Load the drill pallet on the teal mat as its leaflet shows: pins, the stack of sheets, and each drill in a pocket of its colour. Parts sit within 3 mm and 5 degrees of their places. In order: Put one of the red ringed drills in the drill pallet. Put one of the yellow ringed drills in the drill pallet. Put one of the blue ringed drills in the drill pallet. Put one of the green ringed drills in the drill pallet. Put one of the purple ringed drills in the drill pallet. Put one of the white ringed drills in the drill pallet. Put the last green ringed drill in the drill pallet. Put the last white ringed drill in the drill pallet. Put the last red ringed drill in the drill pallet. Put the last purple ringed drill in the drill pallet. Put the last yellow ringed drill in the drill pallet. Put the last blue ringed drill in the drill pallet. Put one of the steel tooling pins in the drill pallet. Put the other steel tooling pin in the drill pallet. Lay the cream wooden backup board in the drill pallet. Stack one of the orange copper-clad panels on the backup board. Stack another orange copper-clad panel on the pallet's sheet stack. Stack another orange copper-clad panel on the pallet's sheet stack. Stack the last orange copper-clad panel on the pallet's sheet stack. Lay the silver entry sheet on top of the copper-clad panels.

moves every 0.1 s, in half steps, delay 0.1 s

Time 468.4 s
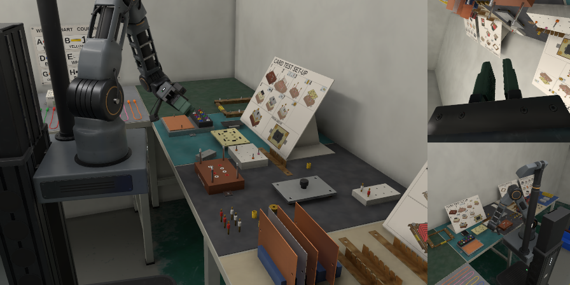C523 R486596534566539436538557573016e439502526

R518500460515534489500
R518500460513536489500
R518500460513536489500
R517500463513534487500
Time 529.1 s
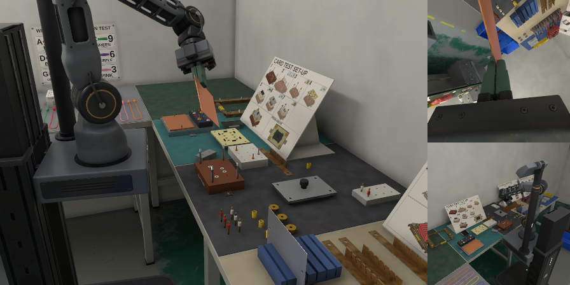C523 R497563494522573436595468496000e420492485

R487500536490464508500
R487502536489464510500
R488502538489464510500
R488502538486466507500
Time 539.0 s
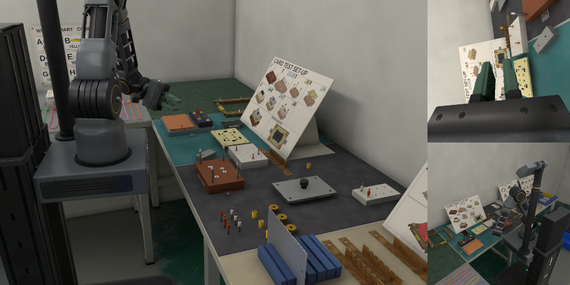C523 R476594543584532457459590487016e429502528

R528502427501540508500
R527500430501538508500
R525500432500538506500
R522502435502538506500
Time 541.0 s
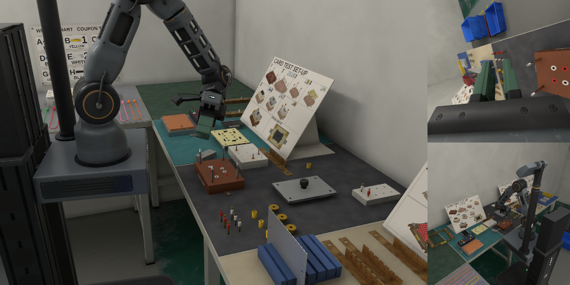C523 R498596483479561424488576564016e458500503

R522502452511536494500
R523502450513536494500
R523502450513536494500
R526502445511536490500
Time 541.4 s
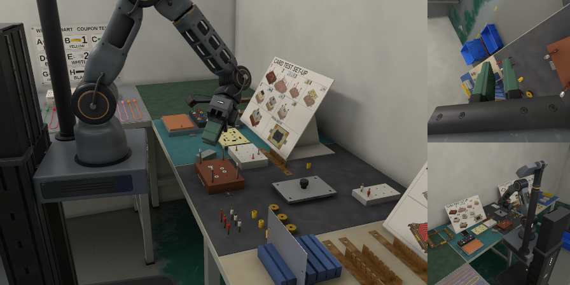C523 R503597472461569439512569571016e464501494

R529500442511534488500
R532500438513532487500
R533502436512534485500
R533502436512534485500
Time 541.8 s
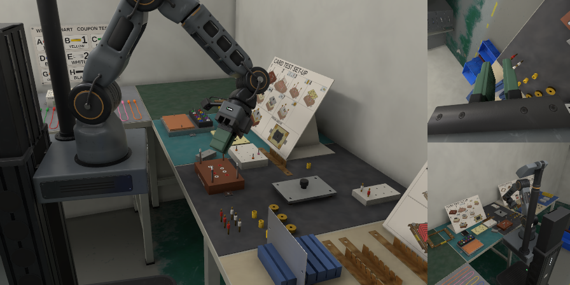C523 R509597459455578456536561571016e467503486

R532502438512534485500
R535502435511532483500
R539502428511532482500
R532502440507524485500
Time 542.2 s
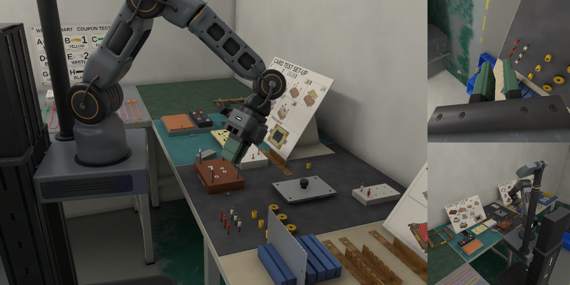C523 R516597447455585472556551565016e470506479

R517500469
R504500494501502497500
hold
hold
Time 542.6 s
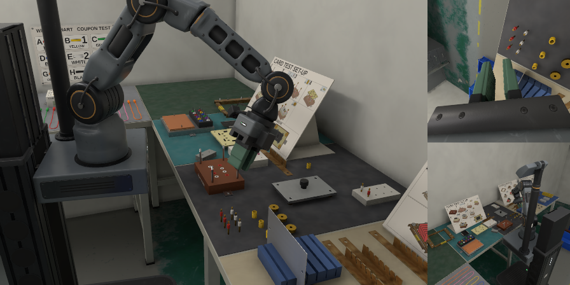C523 R519598441457588479564546562016e472508474

R518500466503510490500
R538500432508522480500
R546502412511530475500
R548502412511530475500
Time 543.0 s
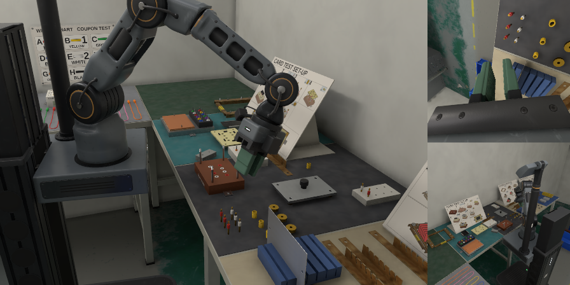C523 R525598430465593488576536555016e474512467

R550500411507526472500
R554502403504524469500
R556502398504522467500
R553504402504520467500
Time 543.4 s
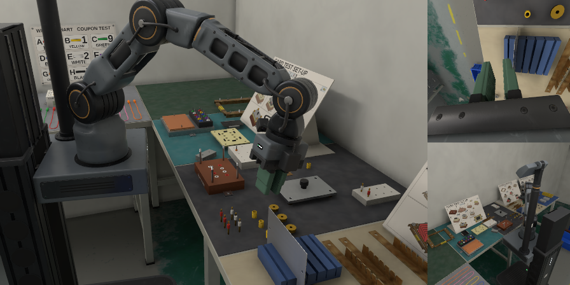C523 R536598410483599497590516541016e477521456

R546516417503518472500
R536530437503514478500
R523540463502508487500
R511542482
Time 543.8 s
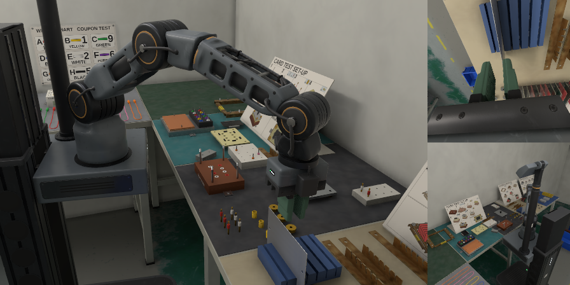C523 R543602397498600500595502532016e479529448

R505528496
R502510499
hold
hold
R500518500
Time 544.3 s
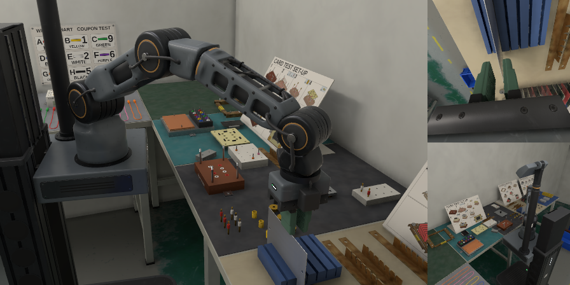C523 R544607396500600500595500532016e481533446

R502534499
R500540500
R500530500
R500518500
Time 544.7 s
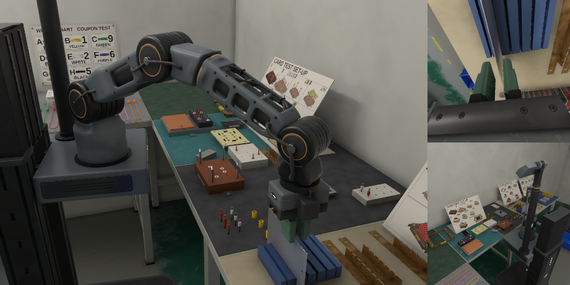C523 R544612396499600500595500532016e481535446

hold
hold
R498498501499500498484
hold
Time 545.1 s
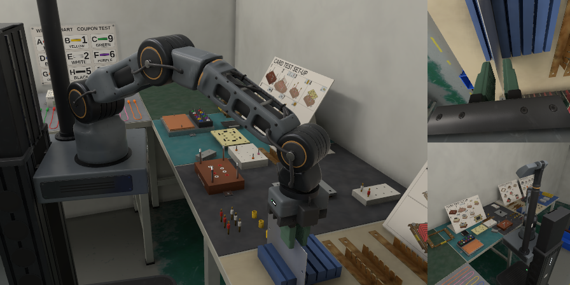C523 R544615396500600500595500532016e482536445

R500500500
hold
hold
hold
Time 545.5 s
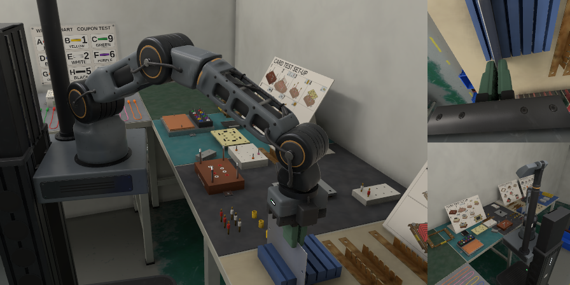C523 R544615396500600500595500532001e482535445

hold
hold
R498470501
R498440501
R500412500
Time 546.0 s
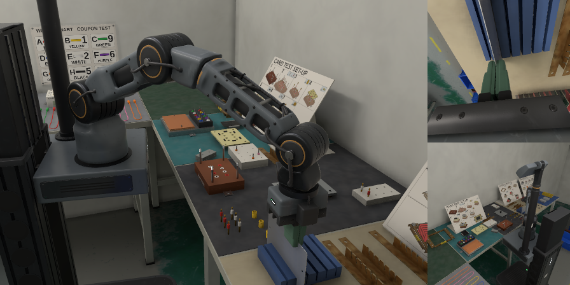C523 R544613396500600500595500532000e481534446

R500400500
R501394502
R496400508501498502500
R485422530499494511500
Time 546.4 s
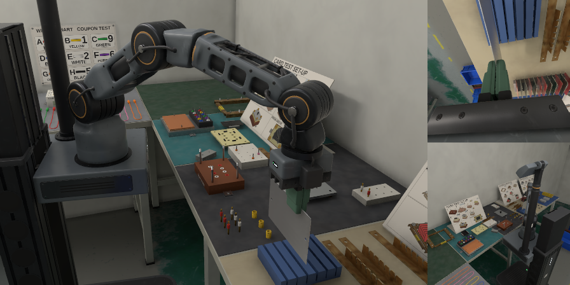C523 R544593396500600500595500532000e478528448

R469452557496490520500
R455482585495486529500
R447500598495482534500
R446508603495480534500
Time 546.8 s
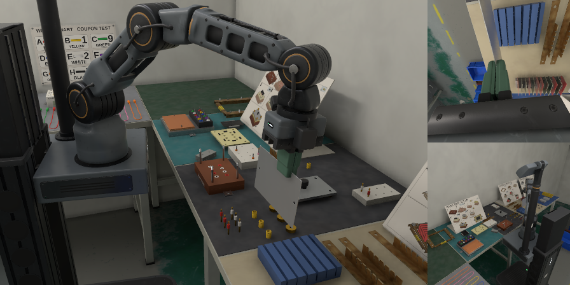C523 R538582406488599497592512538000e475519455

R448508602493478534500
R449508598491474530500
R453508592488472527500
R454508588488472525500
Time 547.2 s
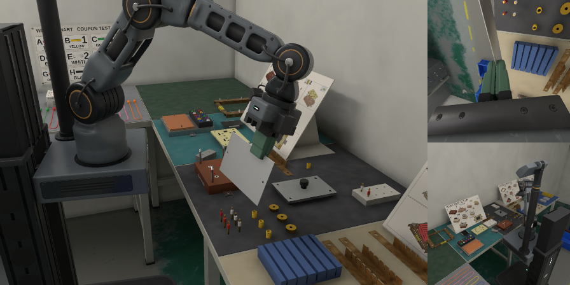C523 R528583427467594488579534550000e471509468

R454508589488470525500
R456508583489470523500
R461506579488468521500
R464506574487466519500
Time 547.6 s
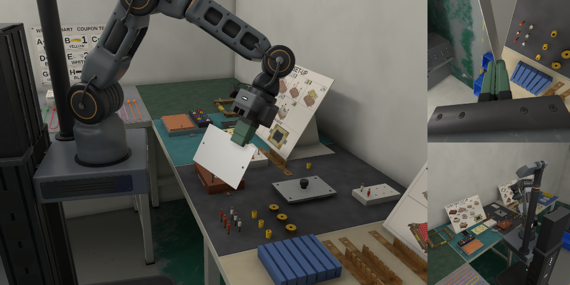C523 R518584445456585471560551561000e467504479

R466504569486466515500
R468504566486466515500
R469504565486466515500
R471506565488466515500
